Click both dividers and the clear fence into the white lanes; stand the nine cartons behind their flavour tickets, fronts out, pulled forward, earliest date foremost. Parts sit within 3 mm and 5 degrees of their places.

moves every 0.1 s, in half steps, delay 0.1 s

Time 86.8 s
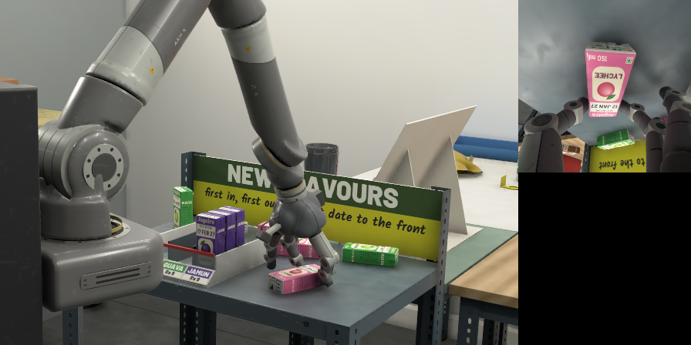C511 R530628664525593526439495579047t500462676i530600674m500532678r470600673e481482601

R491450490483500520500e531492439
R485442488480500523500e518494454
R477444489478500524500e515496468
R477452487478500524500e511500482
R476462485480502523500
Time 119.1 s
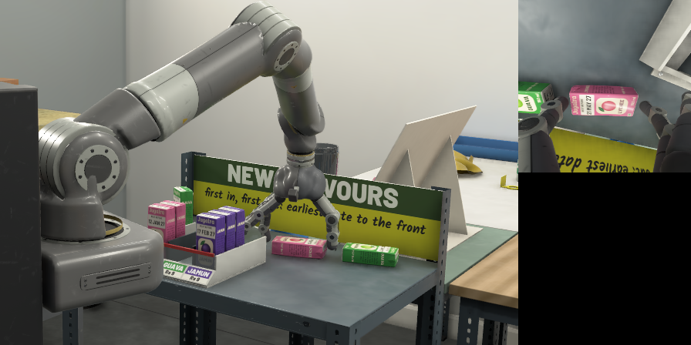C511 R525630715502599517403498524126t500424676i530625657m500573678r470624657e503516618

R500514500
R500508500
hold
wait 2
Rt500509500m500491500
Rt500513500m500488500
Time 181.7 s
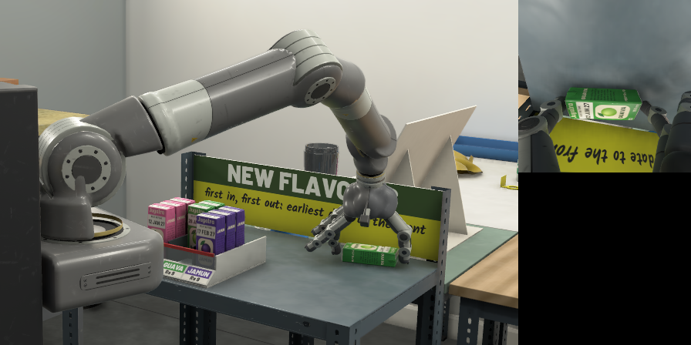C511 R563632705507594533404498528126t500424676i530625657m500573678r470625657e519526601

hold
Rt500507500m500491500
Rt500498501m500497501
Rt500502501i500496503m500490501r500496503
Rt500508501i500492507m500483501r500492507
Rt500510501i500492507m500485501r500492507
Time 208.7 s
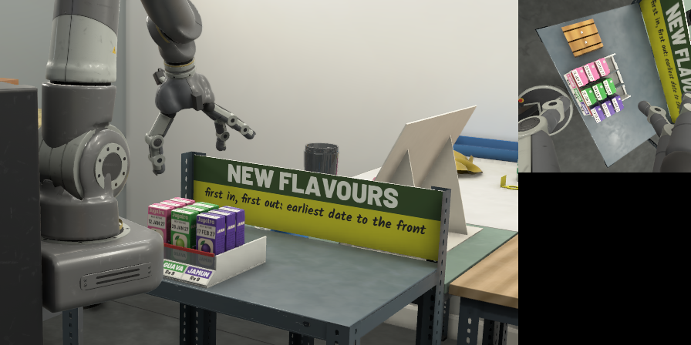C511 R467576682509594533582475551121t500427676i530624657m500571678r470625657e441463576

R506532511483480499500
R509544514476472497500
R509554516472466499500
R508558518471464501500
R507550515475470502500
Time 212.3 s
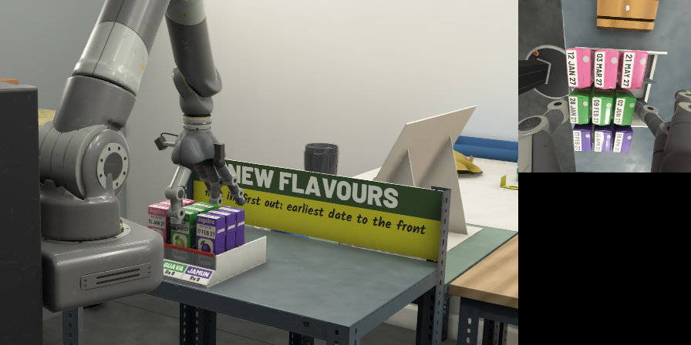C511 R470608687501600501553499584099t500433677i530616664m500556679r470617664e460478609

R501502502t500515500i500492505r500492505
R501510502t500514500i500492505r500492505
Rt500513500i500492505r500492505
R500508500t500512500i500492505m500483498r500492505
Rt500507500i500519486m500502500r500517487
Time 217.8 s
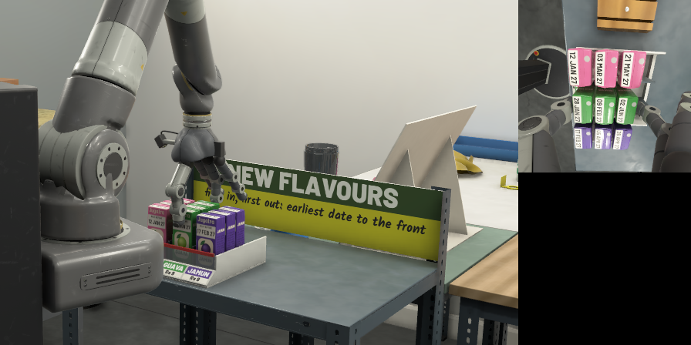C511 R470608687501600501554499584097t500440676i530624657m500559678r470625657e460478609

Rt500522498
Rm500468496
hold
Rt500519499m500470497
Rt500510502m500479500
R499502498t500505503m500485502
Rt500503503m500487503
R499502498t500499502m500490502
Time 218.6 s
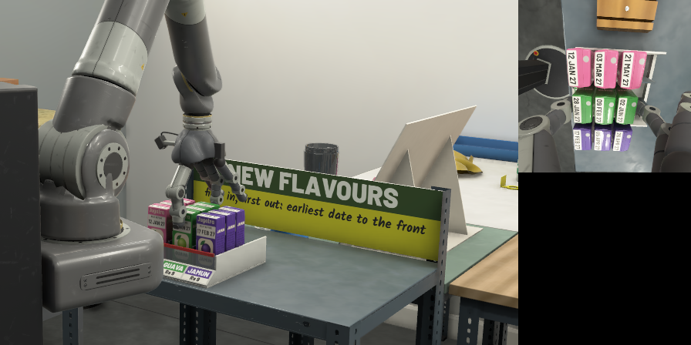C511 R470608687501600501553499584099t500438677i530624657m500560679r470625657e460478609

Rt500496502m500492502
Rt500494501m500495501
Rt500493500m500498501
Rt500493499m500501500
R499498498t500493498m500503500
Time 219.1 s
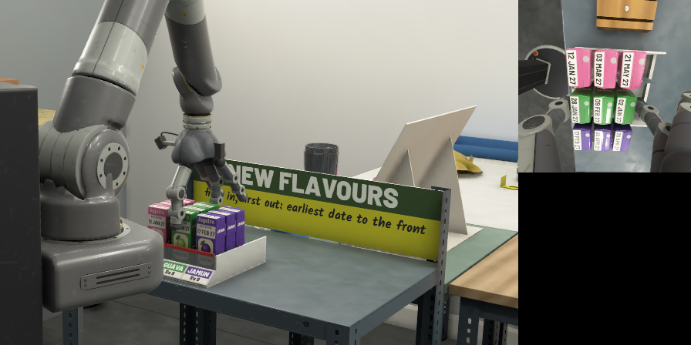C511 R470608687501600501553498584107t500430678i530624657m500560681r470625657e460478609

R499492498t500495498m500506499
R500480500t500497498m500507499
R500470500m500509498
R499450498500502500500m500508498
R499430498502504499500
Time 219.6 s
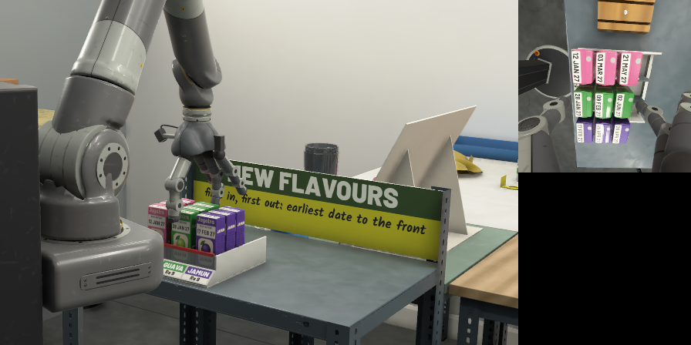C511 R470601687501600501554498584121t500426676i530624657m500569679r470625657e458475606

R498418494510514499500
R493418485522528497500
R489428480529538499500
R487442479532540500500
R491460484528534501500
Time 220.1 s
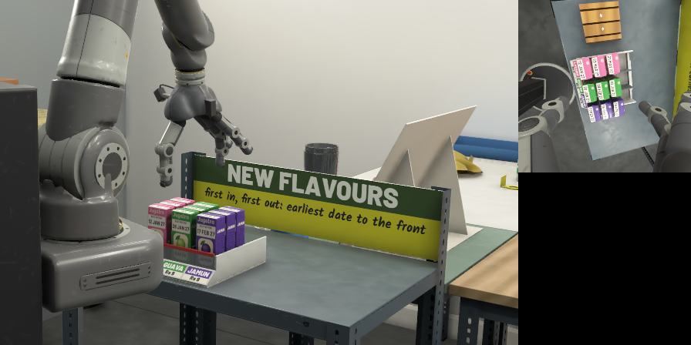C511 R468581684506597522574481564124t500425676i530624657m500572678r470625657e446465584

R494472489521526501500
R496482493515518501500
R496490495509510501500
R499494498
R500498500501502502500
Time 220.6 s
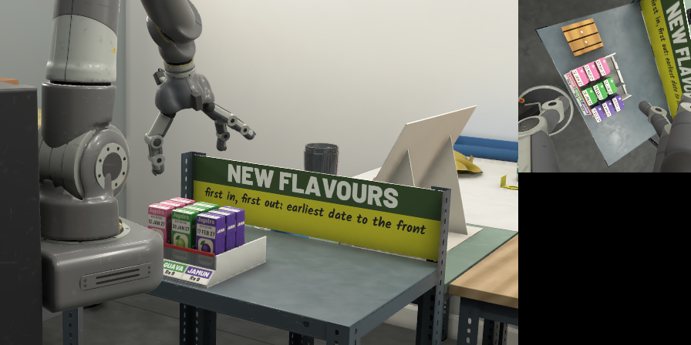C511 R467576682509594533583475549124t500425676i530624657m500572678r470625657e441463575

hold
hold
hold
hold
hold
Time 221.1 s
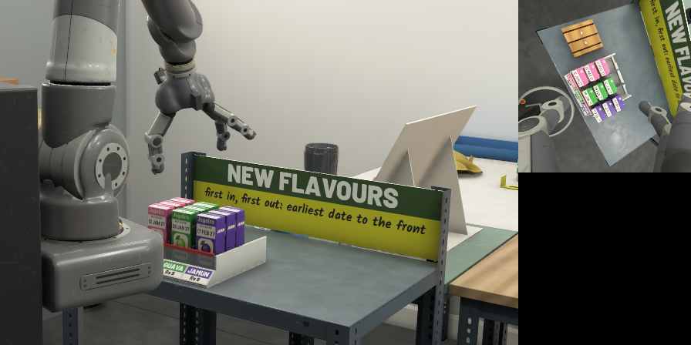C511 R467576682508594533584475549124t500425676i530624657m500572678r470625657e441463575

hold
hold
hold
hold
hold
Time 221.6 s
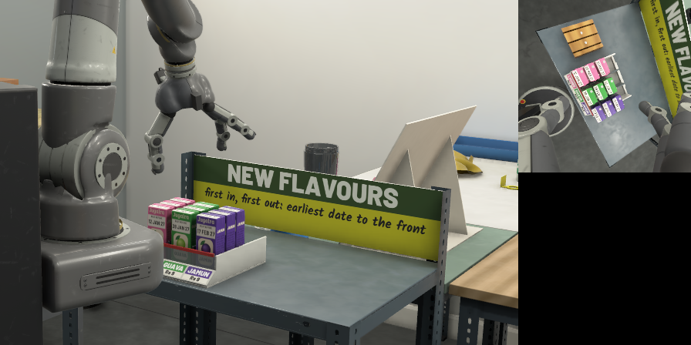C511 R467576682508594533584475549124t500425676i530624657m500572678r470625657e441463575

done
